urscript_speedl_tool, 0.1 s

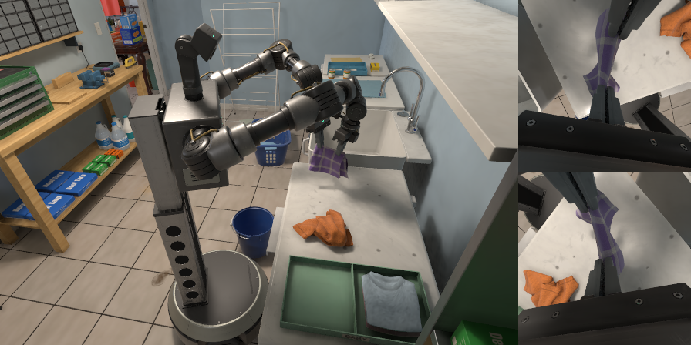R 298 672 1059, -15 98 14, 70 0 72, 3. L 231 672 1121, 16 98 -14, -69 0 -72, 2. Base. Camera 1713, -3 58 81, 100 4 0

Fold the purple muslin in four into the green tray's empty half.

speedl(in_tool([0.045, -0.045, -0.094, -0.03, 0.00, 0.14]), a=5) # right
rq_move(245) # right
speedl(in_tool([-0.002, 0.030, -0.104, -0.05, -0.01, 0.11]), a=5) # left
rq_move(255) # left
set_base([0.000, 0.000, 0.00])
